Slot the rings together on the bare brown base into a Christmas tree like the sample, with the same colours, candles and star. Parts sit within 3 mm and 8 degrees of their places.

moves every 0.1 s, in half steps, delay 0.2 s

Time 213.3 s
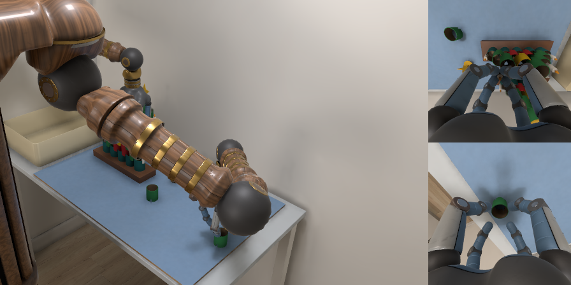C530 R523734513500600500537500593056t500462679i538500679m500538679r462500679e524634413 L435701611499600501400499492009t500515678i514500678m500486678r485500678e338610642

R496524500t500504500i495500500m500495500r504500500 L496516500
R496518500t500504500i495500500r504500500 L496516500i498500499m500504498
R498512500t500504500i495500500m500495500r505500500 L496514500t500499499i499500499m500501499r501500499
R498506500t500501500i497500499m500498499r502500499 L496510498t500501500i501500500m500499500r499500500
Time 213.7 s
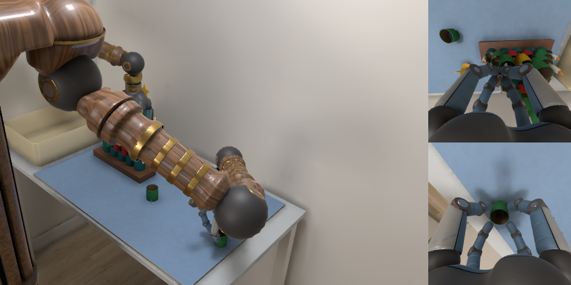C530 R523740513500600500538500593050t500465679i535500679m500535679r465500679e523637414 L435705611498600501400498493009t500515678i514500678m500486678r485500678e339612641

Rt500505498i492500497m500493497r507500497 L498506500t500502500i501500500m500499500r498500500
Rt500501500i498500499m500499500r501500500 L498504500t500502500i502500500m500498500r498500500
Rt500503499i495500498m500496499r505500499 Lt500502500i503500500m500498500r497500500
R498496500t500504499i493500498m500494498r507500498 Lt500503500i504500500m500496500
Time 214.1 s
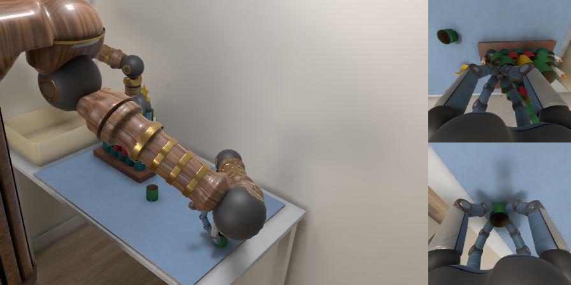C530 R523741513500600500537500593044t500468678i531500678m500531678r468500678e522637414 L435707611498600501400498493012t500516678i515500678m500485678r484500678e339614641

R498484500 Li504500501r497500501
R496470502 Lt500502501i503500501m500497501
R488446508i494500497e516474508 L496486500t500502501i502500501m500498501
R478426518498498500500 L496468498m500498501
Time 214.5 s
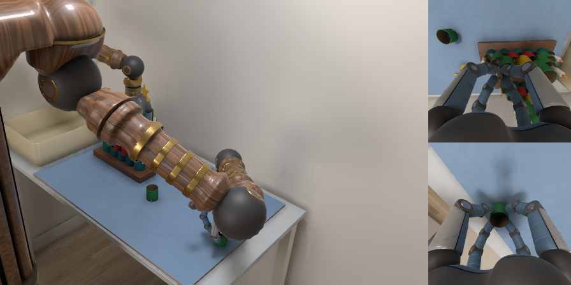C530 R523739513500600500538500593042t500469678i530500679m500530678r469500678e523636414 L435707611498600501400498493019t500519678i519500678m500481678r480500678e339614641

R464420536500494500500 L494446492i501500500r499500500e500470506
R452426552500492500500 L488436480e496462508
R442434560500492500500 L476446458
R438442564500490500500 L466470434t500503500i503500500m500497500r497500500
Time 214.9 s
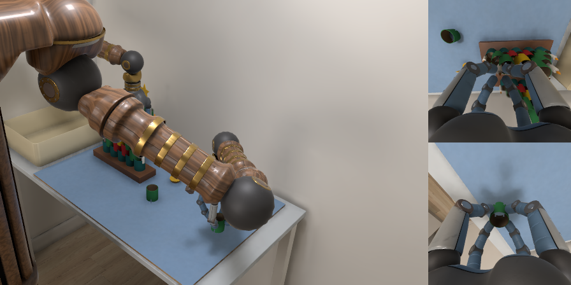C530 R518724519500600500535500594042t500469678i530500678m500530678r469500678e528630419 L434699610498600502400498493022t500521679i521500679m500479679r479500679e338608642

R436448568498490500500 L459500418498500498500t500504500i505500500m500496500r496500500
R434454570498490500500e523496594 L455522410t500502500i503500500m500497500r497500500e496526496
R432456570500490500500e517496596 L453534410t500506500i507500500m500493500r493500500e504532494
R432458570500492502500e511498596 L455540412t500503500i503500500m500497500r497500500e508540494
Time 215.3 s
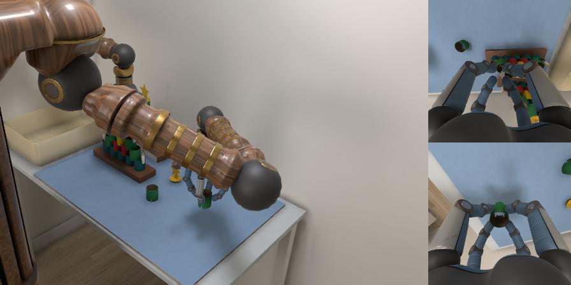C530 R504712534500600500528500596042t500469678i530500678m500530678r469500678e533629437 L427695595499600501400499493028t500524679i524500678m500476679r476500678e336610642

R434460570500492502500e507500600 L455546412498500500500t500507500i507500500m500493500r493500500e508548488
R432462570502490500500e501498602 L457548414t500503500i503500500m500497500r497500500e510552486
R431464572502490500500e497498604 L459550418t500507500i507500500m500492500r492500500e512554484
R431466572500490500500e491496606 L463552424498500500500t500507500i508500500m500492500r492500500e512554484
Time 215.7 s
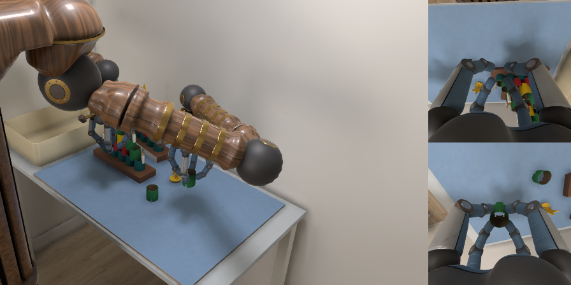C530 R490703549500600499522501598042t500469678i530500678m500530678r469500678e535628459 L417704575500600501400500492040t500530679i530500678m500471679r471500678e339620639

R431466572500492500500e485494606 L468550440e510548484
R429468572502492500500e481492604 L476542454e506538486
R429470572502490500500e475492602 L486532472e502526490
R431470572502490500500e469490602 L494522488e498514494
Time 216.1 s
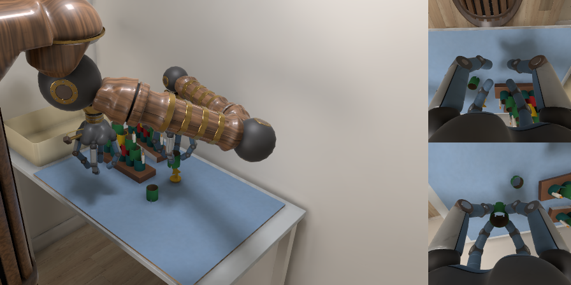C530 R477696563500600499516501599042t500469678i530500678m500530678r469500678e533627477 L411714562500600500400500492054t500537679i537500678m500463679r463500678e341628636

R431472572502490500500e465488600 L496510496e496504498
R431474574502490500500e461486598 Le496500502
R429478574502492500500e455486594
R429480572502492502500e449488590
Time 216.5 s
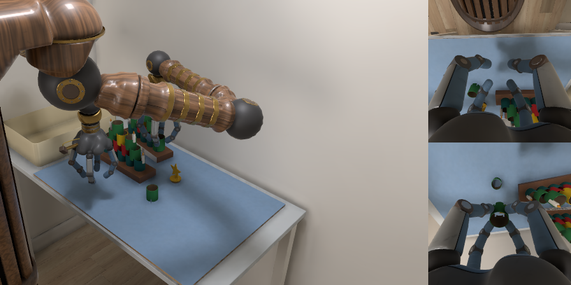C530 R460689582500600500507500600042t500469678i530500678m500530678r469500678e524624505 L409720558500600500400500492056t500538679i538500678m500462679r462500678e341633635

R429482572502490502500e445488586
R429484574502488500500e441486584 L500500496500498498500
R429490574502488500500e437486580
R429500572502490500500e435490572 L500500498500500500500
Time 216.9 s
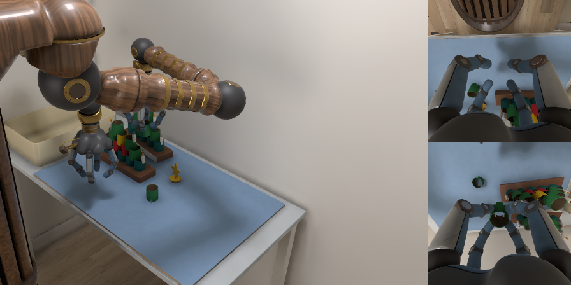C530 R444685599500600499500501600042t500469678i530500678m500530678r469500678e512620525 L409720558500600500400500492056t500538679i538500678m500462679r462500678e341633634

R438518566502490500500e436498562
R448532556502492500500e442508548 L500498498
R466546534504494500500e460520526
R484552514e478526508
